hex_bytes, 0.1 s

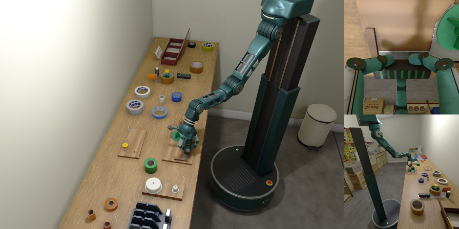R 89 1226 1147, 1 100 1, 64 -1 77, 36, tips 0 -24 150, 20 12 150, -27 16 152. Base. Camera 1290, 1 66 75, 100 -1 0

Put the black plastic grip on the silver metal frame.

802802814800800800DB5800800800800800800800800800800800800
